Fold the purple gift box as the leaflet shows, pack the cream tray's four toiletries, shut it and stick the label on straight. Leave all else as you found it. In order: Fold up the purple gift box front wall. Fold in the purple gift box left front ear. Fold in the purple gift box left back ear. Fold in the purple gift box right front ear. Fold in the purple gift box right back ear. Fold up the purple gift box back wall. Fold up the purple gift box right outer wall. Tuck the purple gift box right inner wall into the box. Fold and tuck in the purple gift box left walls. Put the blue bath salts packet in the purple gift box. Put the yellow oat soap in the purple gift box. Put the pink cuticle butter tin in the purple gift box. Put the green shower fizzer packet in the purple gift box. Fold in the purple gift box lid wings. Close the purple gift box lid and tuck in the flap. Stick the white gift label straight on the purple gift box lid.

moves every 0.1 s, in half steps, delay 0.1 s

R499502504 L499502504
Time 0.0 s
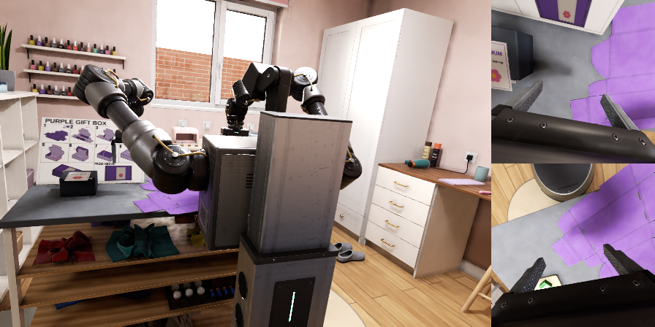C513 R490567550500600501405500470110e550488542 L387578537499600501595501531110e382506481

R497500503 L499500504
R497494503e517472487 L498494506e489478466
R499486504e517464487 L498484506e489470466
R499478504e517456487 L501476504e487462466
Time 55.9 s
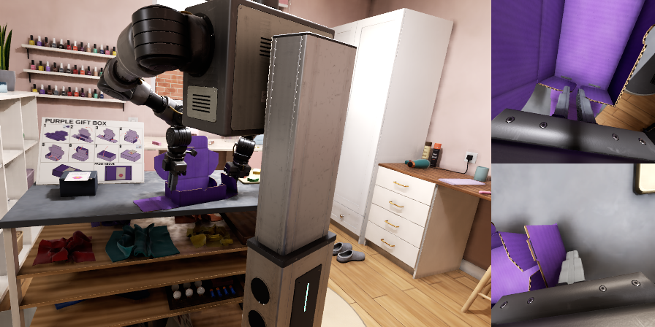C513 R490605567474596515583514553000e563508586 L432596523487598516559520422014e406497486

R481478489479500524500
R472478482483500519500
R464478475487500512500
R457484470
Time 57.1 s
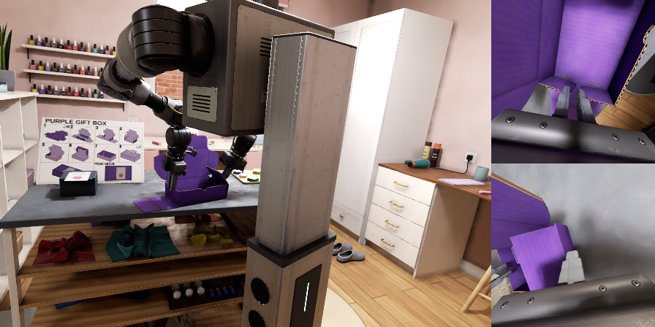C513 R480595560457590504578535552000e567506586 L432596523487598516559520422014e406497486

R487500525513504528540
R473508518510508527540
R461512508509510522518
R454512492510508514500
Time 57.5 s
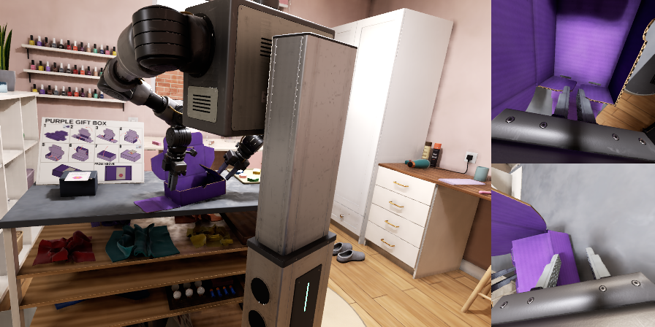C513 R478592565441579516572542556055e577510583 L432596523487598516559521422014e406497486

R453514482511504506483
R457518477512502496500
R462524474511500487500
R475536481512498477500 L496518505
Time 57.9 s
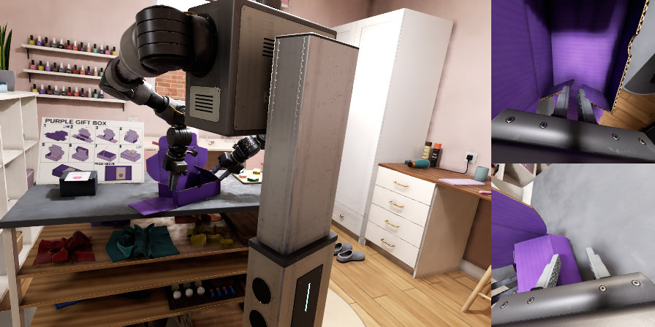C513 R471593563438574526572541556048e571517581 L433597523487598515559520422016e406497486

R490540492519498471491
R497536503521500471500
R501536509520502473494
R504540514522504474500
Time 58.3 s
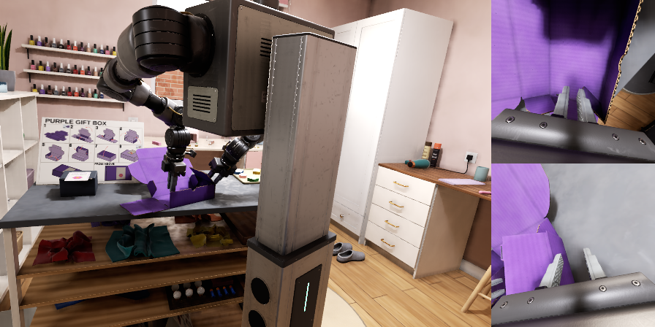C513 R467598560452580536577519560039e556520581 L432598523488598515559519422015e406498486

R502538518521504478490
R498524518516504484500
R496516518513504488500
R492510516512502489500e455610406
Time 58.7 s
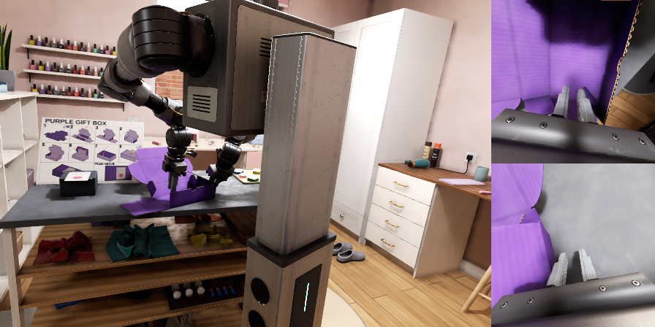C513 R469602561468582548578494563023e545526577 L433598523488598515559519422016e407498486

R499514521512504489500e478630386
R510522525e479600404
R511524523506502496500e466562435
Re457544449
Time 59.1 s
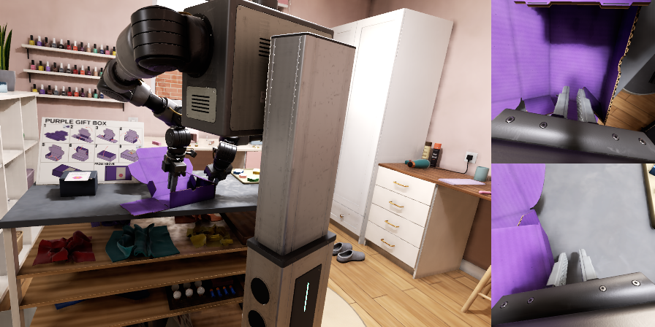C513 R469601562475581553578485561023e547540567 L432598523488598515559519422015e407498486

R497520516503500499477
R497520516
hold
hold
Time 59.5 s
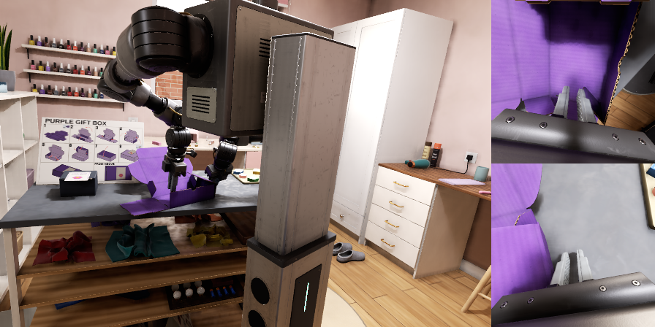C513 R470601562476581553578484560001e547542565 L432598523488598515559519422016e407498486

R495520515503498503500
R495522513496498511500
R496524511489500519500e472456532
R497522514486502521500e476462526
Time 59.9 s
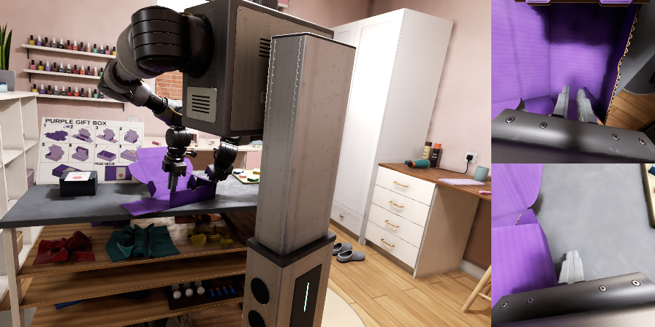C513 R470601562473581552578487561000e548537570 L432598523488598515559519422016e407498486

R500518513491500514500e471494498
hold
hold
hold
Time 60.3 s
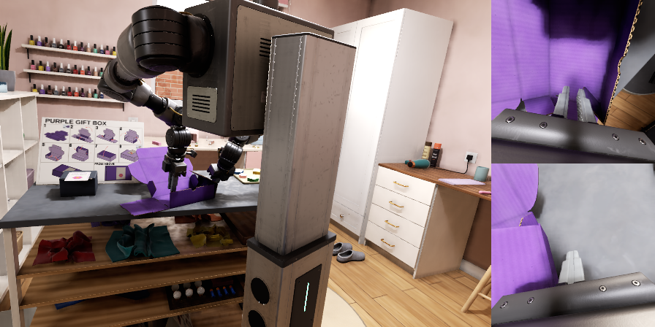C513 R470602563466582546579498561000e550527577 L433598523488598515559519422016e407498486

hold
hold
R499516508
R499514508
hold
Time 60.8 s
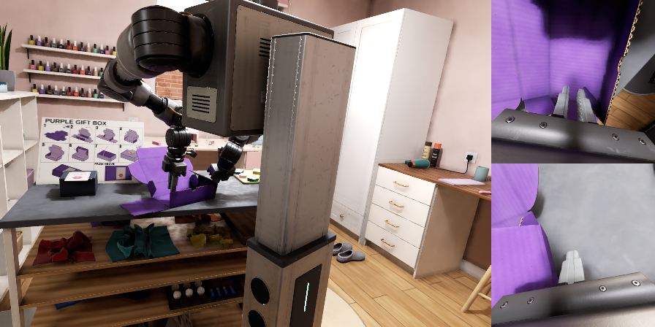C513 R470602563466582546579498561000e550526577 L432598523488598515559519422016e407498486

hold
R508510520499504504500
R521504531
R528502535498504506500
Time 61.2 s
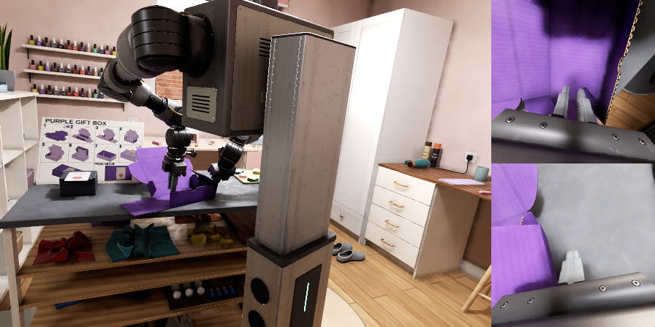C513 R471601563466582546579498561000e552526578 L432598523488598515559519422015e407498486

R527500531497506508500
R533490516489504507500
R539480492480496502500e489518490
R544470460474488495500e449496506
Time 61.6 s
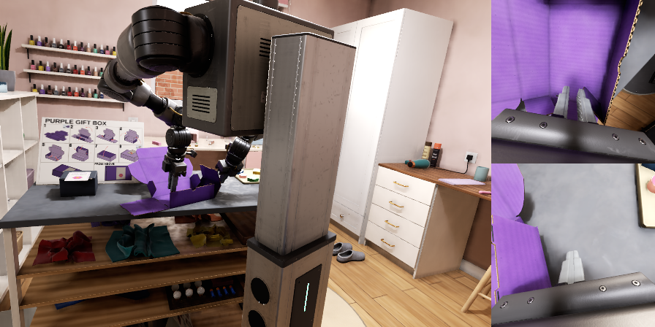C513 R479597567466583544578498562000e561523580 L432598523488598515559519422016e407498486

R540466440469484491500e403460523
R511466432465484490500e362434532
R481476428463488489500e333424528
R452484426463488489500e313422515
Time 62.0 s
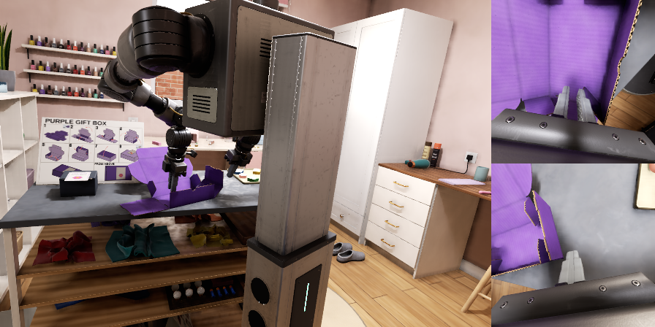C513 R486587554467591524574509567000e562515584 L433598523488598515559519422015e407498486

R432490429467488491500e312438500
R424510444475492491500e325476479
R427530460483496494500e347506465
R450530478490498499500
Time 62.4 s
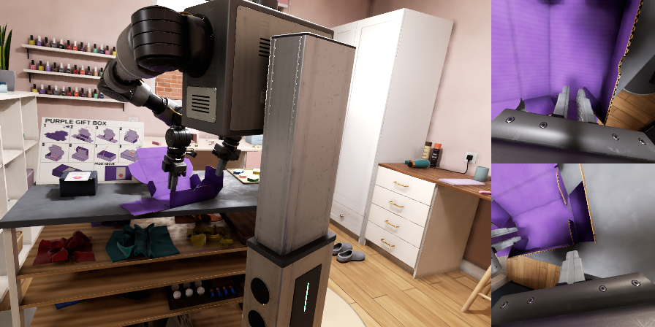C513 R474584539472596502570519569000e542505586 L432598523488598515559519422015e407498486

R477518494496498501500
hold
hold
hold
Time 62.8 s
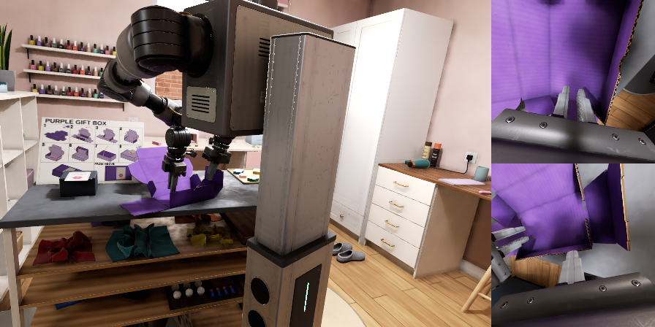C513 R467587535473596498569521569000e535508584 L432598523488598515559519422015e407498486

hold
hold
hold
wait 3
R501522504
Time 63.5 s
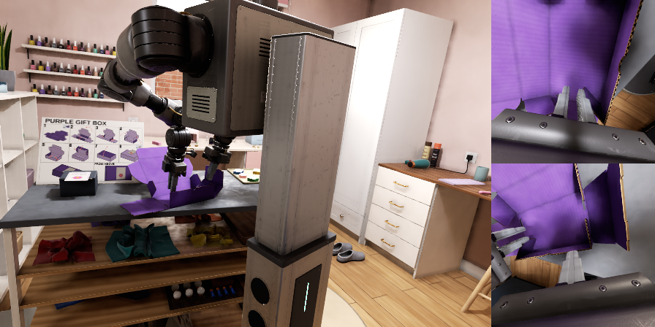C513 R467587535473596498569521569000e535508584 L432598523488598515559519422015e407498486

R501538504
R503538503
R501526503
R501520503
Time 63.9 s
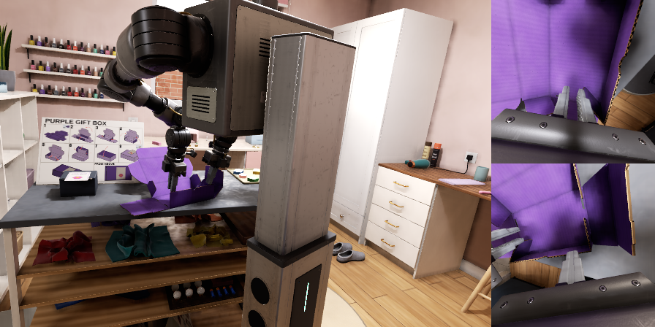C513 R467592536473596498569521569000e536511583 L432598523488598515559519422016e407498486

R501518503
R501516503
hold
hold
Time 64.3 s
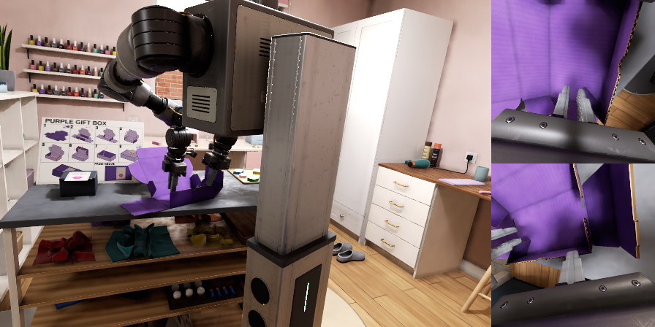C513 R467593536473596498569521569000e536512582 L432598523488598515559519422015e407498486

L496486501
L492466499498504499500
L487458502496522494500
L483466507493542489500
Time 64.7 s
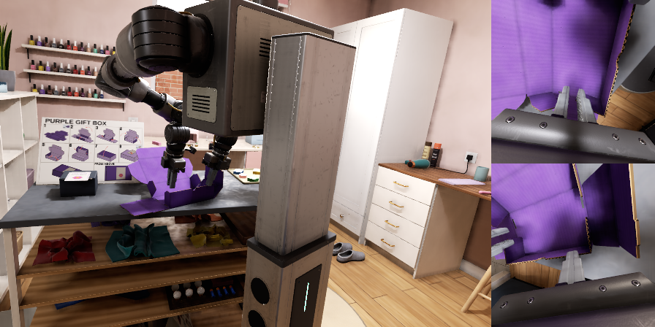C513 R467593535473596498569521569000e536512582 L432593522489598515557518420016e405495486

L478480509491556484500
L477494511489564483500
L479502512489568483500e441476450
L478504514489568483500e456478463
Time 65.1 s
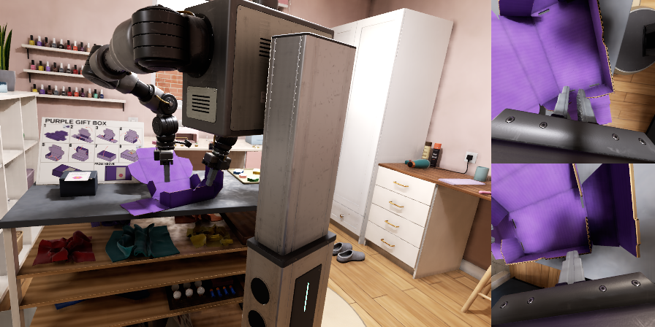C513 R467593535473596498569521569000e536512582 L427588523505599509520508402016e398489482

L476504513487568483500e469480474
L473502512487568483510e479482482
L465504515490568481500e489486494
L455506518489566483524e504500501
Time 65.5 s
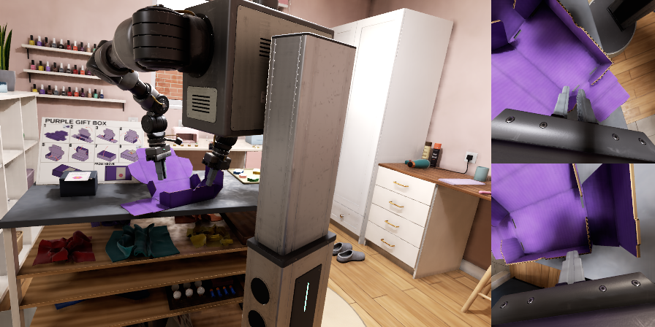C513 R467593535473596498569521569000e536512582 L422588525519598494471500404016e401485484

L446504521488564485500e522520516
L445506523488560485500e544532520
L461506520493540489500e524528510
L480506514497518497500e486512491
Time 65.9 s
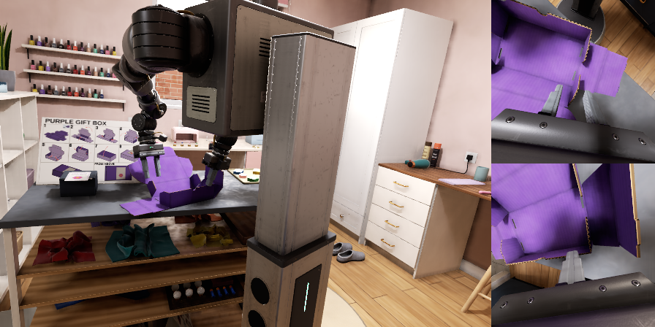C513 R467593535473596498569521569000e536512582 L412588528524594478432500426040e416490493

hold
hold
hold
L497508509
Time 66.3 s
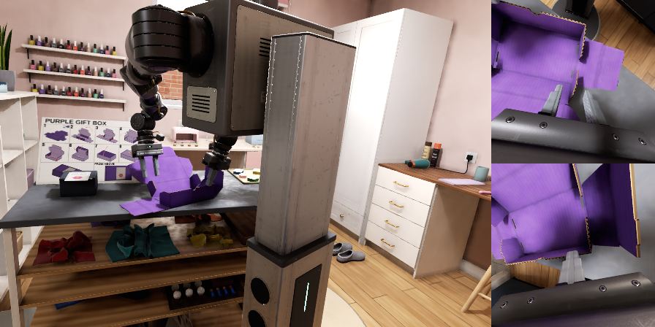C513 R467593535473596498569521569000e536512582 L411588528524594476429500429040e421492495

hold
hold
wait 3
L496504505
hold
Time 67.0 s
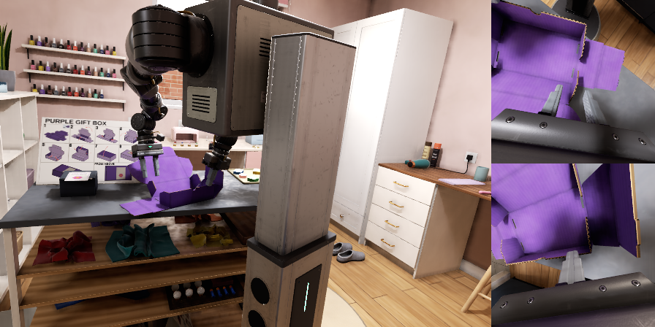C513 R467593535473596498569521569000e536512582 L411588529524594476430500429040e421492495

L498504506
hold
hold
L495512507498500499497
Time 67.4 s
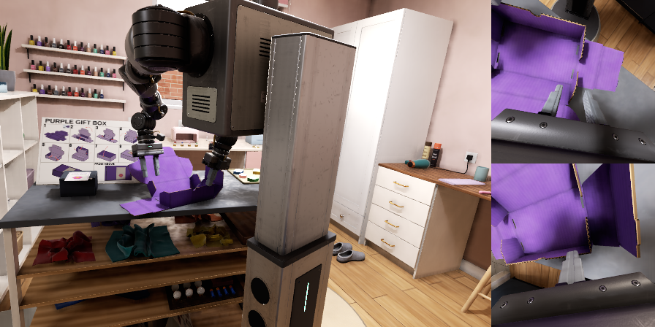C513 R467593535473596498569521569000e536512582 L411587528524594476430500429040e420491495

L499530502
L505548498
L508558496498500499497
L505556498
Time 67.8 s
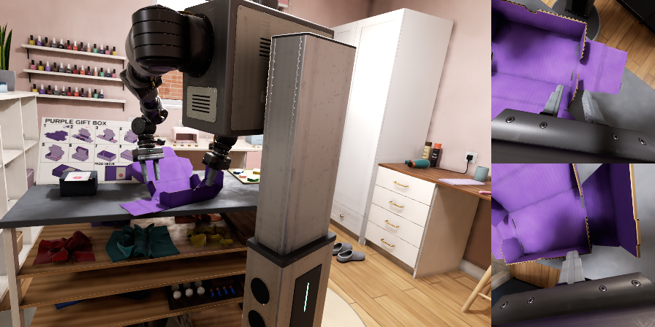C513 R467593535473596498569521569000e536512582 L413594527524594476429500429034e421497495

L502538501
L498520506500500500500
hold
L497508508500500500466
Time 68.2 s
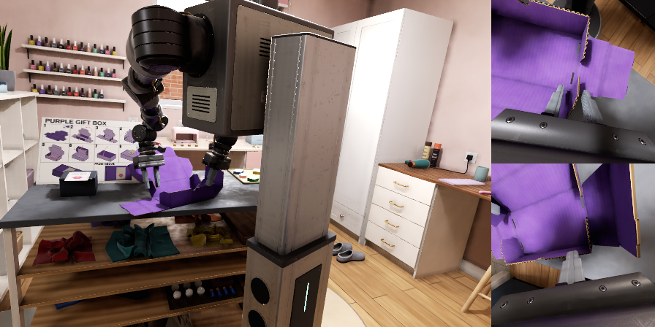C513 R467593535473596498569521569000e536512582 L413598526524594476429500429034e422500494

hold
hold
hold
hold
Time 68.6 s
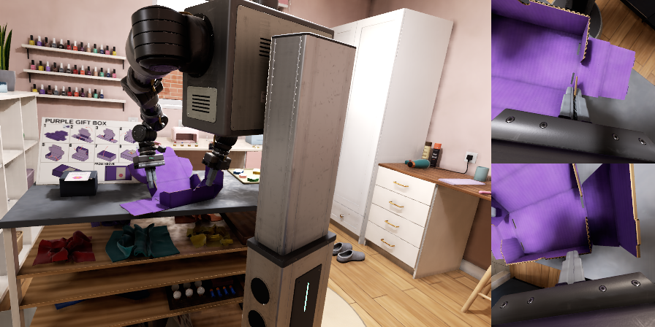C513 R467593535473596498569521569000e536512582 L414598526524594476429500429002e421500494

hold
L501510498507500509500
L505510493518502521500
R501514504 L507510492525502526500
L509510493525500526500
